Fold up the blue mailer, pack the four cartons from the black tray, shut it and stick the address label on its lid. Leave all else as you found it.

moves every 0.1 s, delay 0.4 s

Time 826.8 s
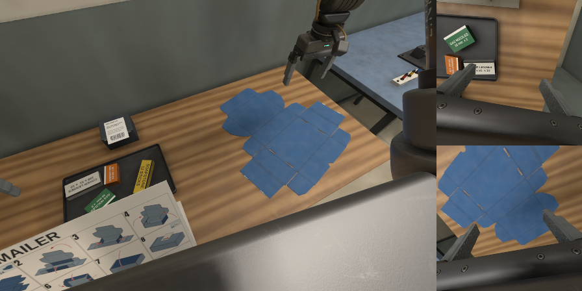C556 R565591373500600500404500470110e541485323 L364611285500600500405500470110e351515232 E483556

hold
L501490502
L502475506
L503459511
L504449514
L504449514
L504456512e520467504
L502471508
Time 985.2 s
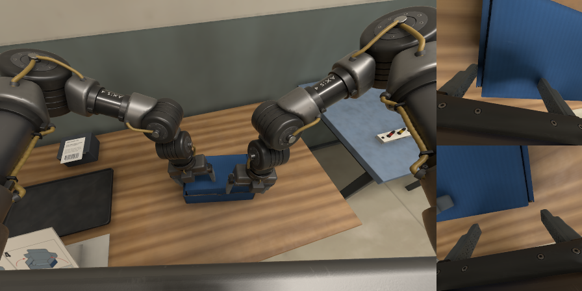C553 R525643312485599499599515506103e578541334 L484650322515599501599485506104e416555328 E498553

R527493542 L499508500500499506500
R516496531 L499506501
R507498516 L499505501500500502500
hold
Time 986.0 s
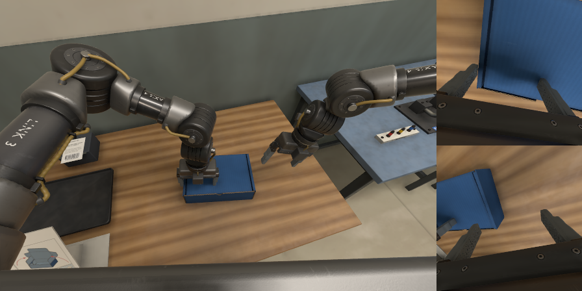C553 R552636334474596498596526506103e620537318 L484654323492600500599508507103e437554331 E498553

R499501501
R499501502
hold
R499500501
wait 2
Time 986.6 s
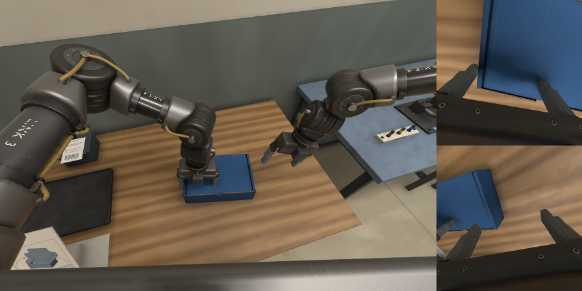C553 R551636334474597498596526506103e619537318 L484654323493600500600507507103e437554331 E498553

R498500515503511503460 L500487500500500501460
R496500529506523507460 L499467501500500500460e496471500
R496500537509531510460e515512491 L491447502500500497460e478455498
R496498537510532511460 L478438503500500494460
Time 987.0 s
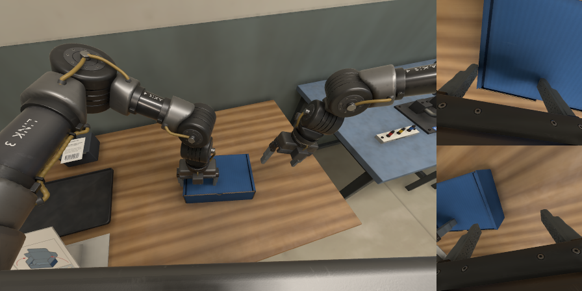C553 R551636334474597498596526506103e619537318 L483654323493600500600507506103e437554331 E498553

R496497538510532511460 L467436505500500491461
R495498539509532511472 L461437506500500489500
R496498539509532511500 L459438507500500488500
R498498539510532510500e496514504 L460438507500500488500
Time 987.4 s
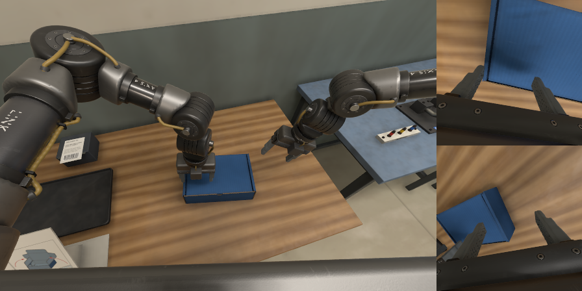C553 R550636342468594512593533485078e622540315 L482643323494600500600506506075e433544330 E498553

R499498538510532510500e491513508 L461438506500500489500
R499497538510531511500e489514509 L462440506500500489500
R499498537510531511500 L467450505500500491500
R500497538510532510500 L474460505500500493500
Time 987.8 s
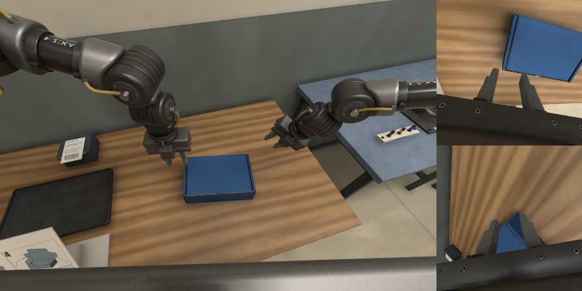C553 R548636358465586537573550453036e625546314 L469618325508600501599492507036e406528322 E498553

R500498537510532510500 L485477503500500496500
R501498537510532511500 Le492495491
R502499535509532511500 L500499500
R502498535509532510500
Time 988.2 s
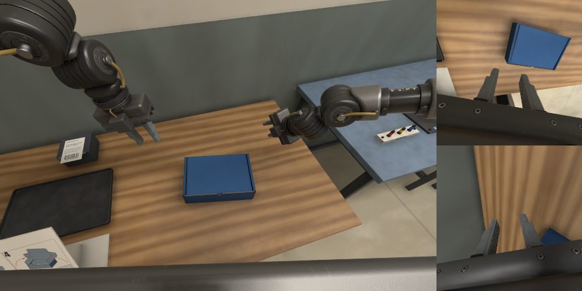C553 R548634373475576561541565436036e621552318 L454595328522598502597478507036e381518306 E498553

R501498533509531509500
R500498529509528509500e460522513
R500499518506518506500
hold
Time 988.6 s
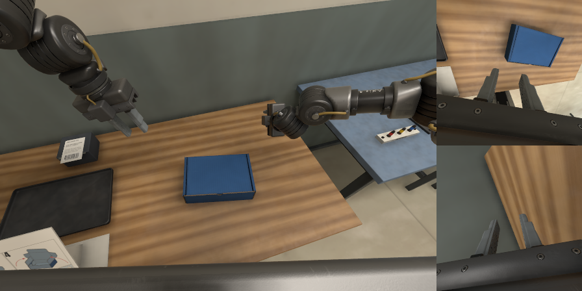C553 R548634387495565576502576435036e610558324 L450590328525597502596475507036e376516300 E498553

R501500501
hold
hold
hold
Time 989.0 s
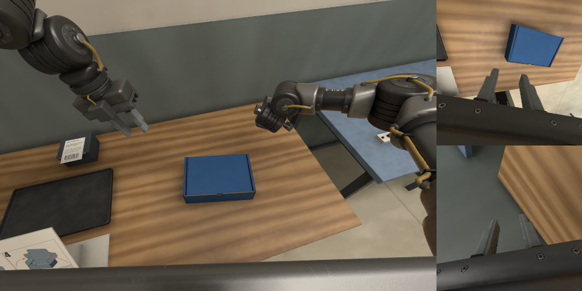C553 R549633398516557581471581448036e597566328 L450590328525597502596475507036e377516300 E498553

hold
R500499500 L499500500
L499500500
R500499500
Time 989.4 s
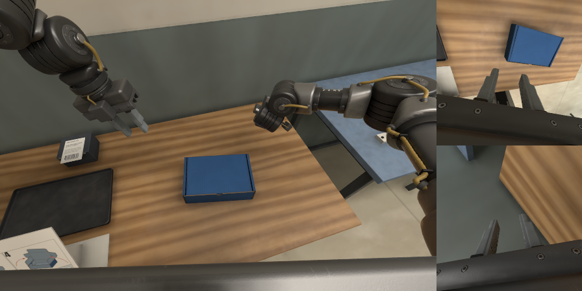C553 R548633398516557581470581449036e596567329 L450590328525597502597475507036e376516301 E498553

hold
hold
B500500502
B500500508
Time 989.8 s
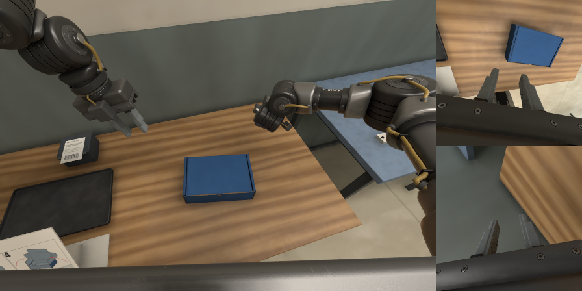C553 R549633398516557581471581449036e596567329 L450590328525597502596475507036e376516300 E498553

B500500518
B500500528
R497499500 B500500537
L498500499 B500500546
B500500553
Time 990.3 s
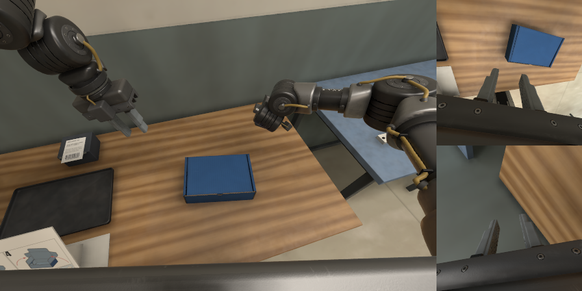C553 R548633398516557581471581449036e596566329 L450590328525597502597475507036e376516300 E498553

B500500560
R499500500 B500500565
L499500500 B500500573
B500500576
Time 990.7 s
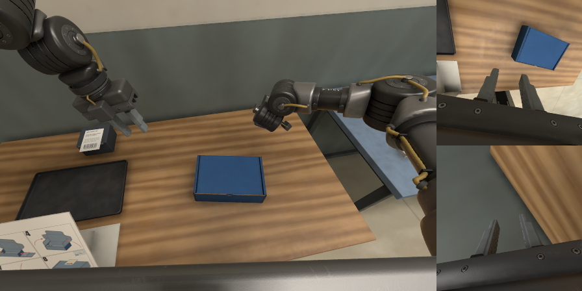C553 R548633398516557581471581449036e595566329 L450590328525597502597475507036e376516300 E498553

B500500579
B500500580
R500499499 B500500583
L500499499 B500500583
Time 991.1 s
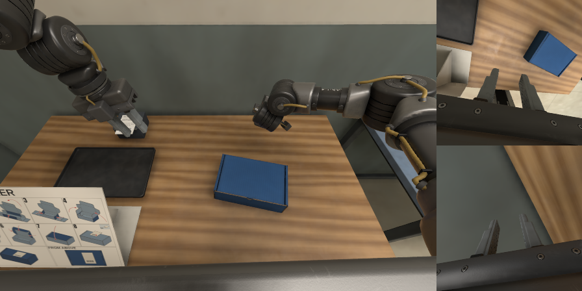C553 R548633399516557581471581449036e595567329 L449590328525597502597475507036e376516300 E498553

B500500581
B500500578
B500500574
B500500570
